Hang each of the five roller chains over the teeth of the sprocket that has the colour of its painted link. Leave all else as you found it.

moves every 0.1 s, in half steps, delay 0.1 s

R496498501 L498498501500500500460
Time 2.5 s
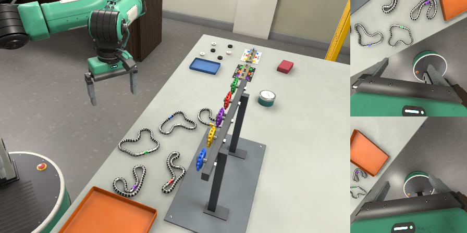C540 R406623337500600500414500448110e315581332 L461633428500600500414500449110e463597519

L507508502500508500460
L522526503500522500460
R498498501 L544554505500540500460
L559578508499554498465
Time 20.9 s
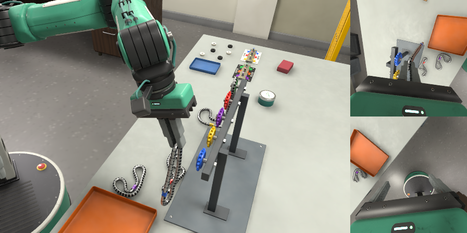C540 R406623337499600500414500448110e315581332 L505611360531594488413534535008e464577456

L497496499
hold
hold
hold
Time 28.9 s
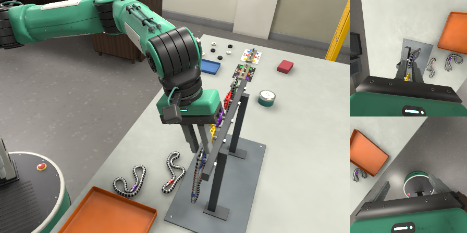C540 R407623337499600500414500448110e315581332 L518612358532594487413534535022e463578450

L483490507
L464480514
L435492525499494504500
L404518535500484513500
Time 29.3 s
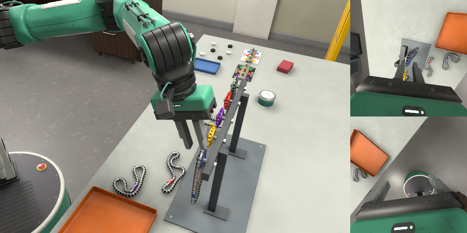C540 R407623337499600500414499448110e315581332 L513610360532594487413534535022e464577453

L390552538500472521500e514516544
L391576533500464527500e513524534
L397592531503460528500e512530523
L400600530502460527500
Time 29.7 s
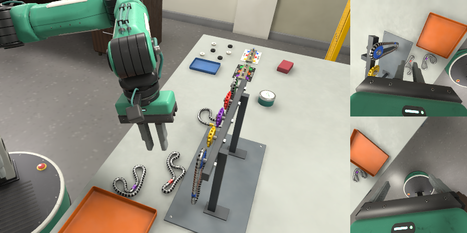C540 R406623338499600500414500448110e315581332 L492622367520598492403521515022e467580463

L404604529503460522500
L410606527504462520500
L419598524504468518500e508536504
L433584520502474514500e506528504
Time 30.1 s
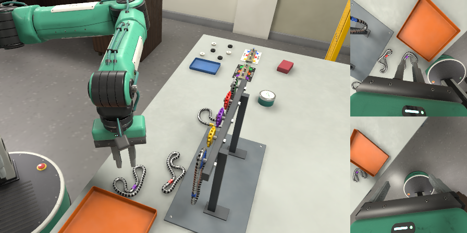C540 R407623338499600500414500448110e315581332 L473644373506600499401506489022e469588467

L452560515501480510500
L471536509502488506500
L487514504
hold
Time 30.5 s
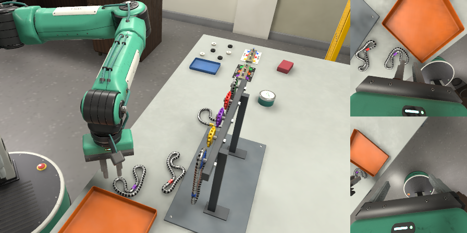C540 R407623338499600500414499448110e315581332 L465656376501600500403501476022e470592469

L496498501
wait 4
L500498500
hold
hold
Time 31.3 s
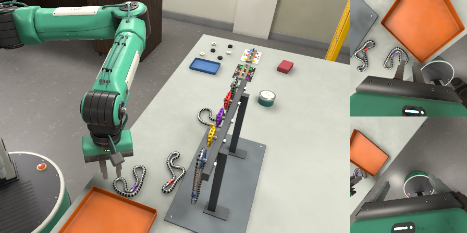C540 R406623337499600500414500448110e315581332 L465656376500600500403500477022e470593469

L497500503
L497516509500498500500
L497536516
L496552520
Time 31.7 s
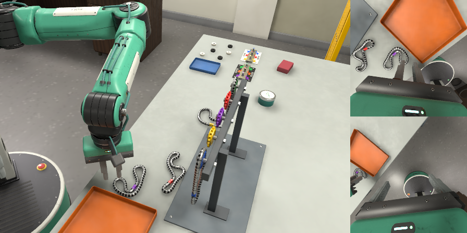C540 R406623337499600500414500448110e315581332 L465660377500600500403500476022e471594470

L495558518
L495550512e501514504
L498540507
L499530503
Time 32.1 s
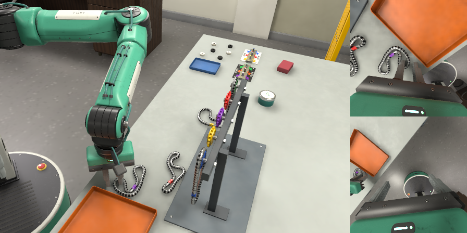C540 R407623338499600500414499448110e315581332 L465670380500600500403500476022e471598471

L498524501
L496514501
hold
hold
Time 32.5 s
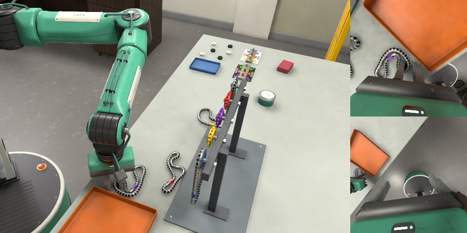C540 R407623338499600500414500448110e315581332 L465674380500600500403500476022e471599471

L498500501500500500478
L498498501
hold
hold
L499482503
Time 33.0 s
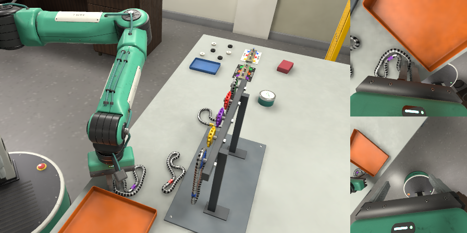C540 R406623337499600500414500448110e315581332 L465674380500600500403500476008e471599471

L501454502
L509422503499504498500
L526398508498512494500e497464518
L549386514498522488500
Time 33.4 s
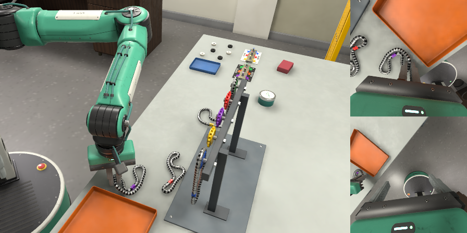C540 R407623337499600500414499448110e315581332 L466666380500600500403500477008e471597473

L567384518499530484500
L579390523498534482500
L585394523496536480500
L588398524498536480500e495474525
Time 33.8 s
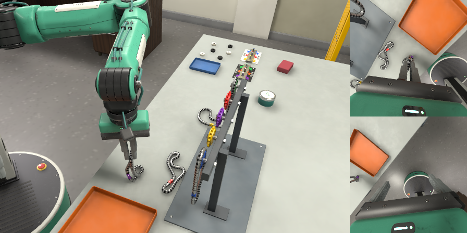C540 R406623337499600500414500448110e315581332 L479643383510599497401510496008e470590479

L592402525500534481500e495474516
L597408527500530481500e495478512
L602416530500526481500e496484508
L598426531500522481500e496488508
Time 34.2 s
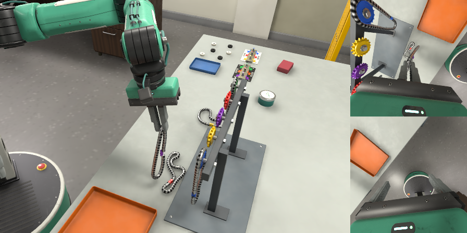C540 R406623337499600500414500448110e315581332 L499623388521597492405522520008e469585484

L586442527501520483500e497488499
L565460519500516487500
L539476510499510492500
L516488505
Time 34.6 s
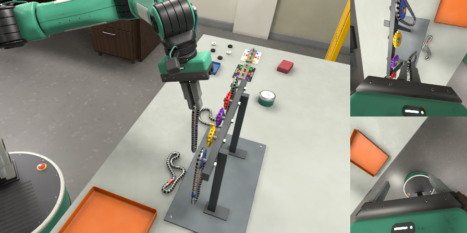C540 R407623338499600500414499448110e315581332 L517611394530595488412532534008e469583485

hold
hold
hold
hold
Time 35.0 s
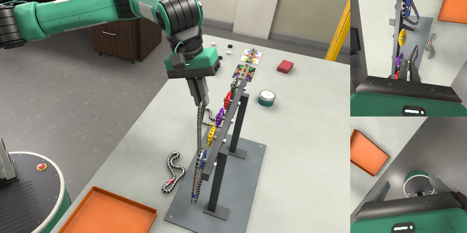C540 R407623337499600500414500448110e315581332 L520610394531594487413534535008e469583486

hold
hold
hold
hold
